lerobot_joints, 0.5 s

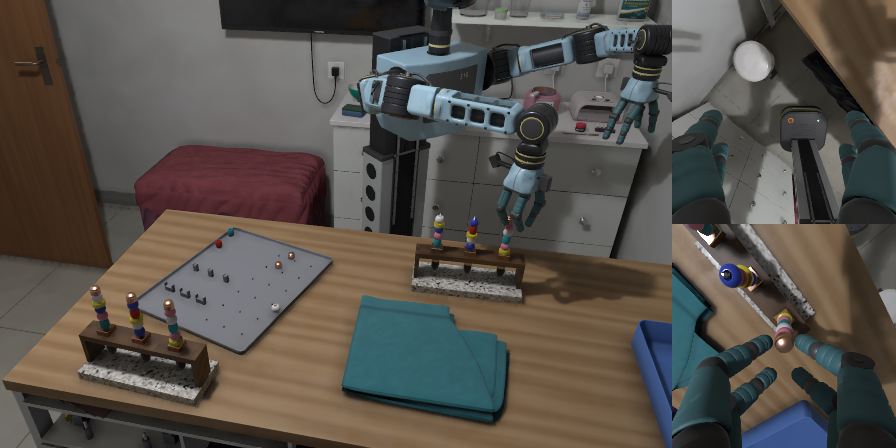R joints 110 28 -112 55 -69 90 107, 604 -248 1045, -1 0 -100, -11 99 0, 20, tips 18 -18 131, 19 18 131, -19 15 130, -19 -15 130. L joints 113 27 -95 63 -74 104 -54, 562 185 1139, 0 0 -100, 0 -100 0, 112, tips 19 66 131, 19 -66 131, -19 -66 131, -19 66 131. Torso joints 692. Base. Camera 1245 -1132 1657, -72 47 -52, 55 84 0
{"right_j1.pos": 110.0, "right_j2.pos": 28.5, "right_j3.pos": -112.2, "right_j4.pos": 55.2, "right_j5.pos": -68.7, "right_j6.pos": 90.4, "right_j7.pos": 107.1, "right_grip.pos": 18, "right_thumb_x.pos": 18.4, "right_thumb_y.pos": -18.0, "right_thumb_z.pos": 131.1, "right_index_x.pos": 18.6, "right_index_y.pos": 18.0, "right_index_z.pos": 130.9, "right_middle_x.pos": -18.6, "right_middle_y.pos": 15.3, "right_middle_z.pos": 129.8, "right_ring_x.pos": -18.6, "right_ring_y.pos": -15.3, "right_ring_z.pos": 130.1, "left_j1.pos": 113.5, "left_j2.pos": 27.4, "left_j3.pos": -95.5, "left_j4.pos": 62.8, "left_j5.pos": -73.9, "left_j6.pos": 104.2, "left_j7.pos": -53.5, "left_grip.pos": 100, "left_thumb_x.pos": 18.6, "left_thumb_y.pos": 66.1, "left_thumb_z.pos": 131.0, "left_index_x.pos": 18.6, "left_index_y.pos": -66.1, "left_index_z.pos": 131.0, "left_middle_x.pos": -18.6, "left_middle_y.pos": -66.1, "left_middle_z.pos": 131.0, "left_ring_x.pos": -18.6, "left_ring_y.pos": 66.1, "left_ring_z.pos": 131.0, "t1.pos": 691.7, "forward.pos": 0.0, "left.pos": 0.0, "turn_left.pos": 0.0}

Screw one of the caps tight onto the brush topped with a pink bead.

{"right_j1.pos": 109.3, "right_j2.pos": 31.4, "right_j3.pos": -108.1, "right_j4.pos": 63.1, "right_j5.pos": -71.9, "right_j6.pos": 90.6, "right_j7.pos": 40.1, "right_grip.pos": 19, "right_thumb_x.pos": 18.4, "right_thumb_y.pos": -18.9, "right_thumb_z.pos": 131.1, "right_index_x.pos": 18.6, "right_index_y.pos": 18.2, "right_index_z.pos": 130.9, "right_middle_x.pos": -18.6, "right_middle_y.pos": 18.3, "right_middle_z.pos": 131.0, "right_ring_x.pos": -18.6, "right_ring_y.pos": -18.5, "right_ring_z.pos": 131.0, "left_j1.pos": 113.4, "left_j2.pos": 27.4, "left_j3.pos": -95.5, "left_j4.pos": 62.9, "left_j5.pos": -73.9, "left_j6.pos": 104.1, "left_j7.pos": -53.5, "left_grip.pos": 100, "left_thumb_x.pos": 18.6, "left_thumb_y.pos": 66.1, "left_thumb_z.pos": 131.0, "left_index_x.pos": 18.6, "left_index_y.pos": -66.1, "left_index_z.pos": 131.0, "left_middle_x.pos": -18.6, "left_middle_y.pos": -66.1, "left_middle_z.pos": 131.0, "left_ring_x.pos": -18.6, "left_ring_y.pos": 66.1, "left_ring_z.pos": 131.0, "t1.pos": 692.4, "forward.pos": 0.0, "left.pos": -0.1, "turn_left.pos": 0.0}
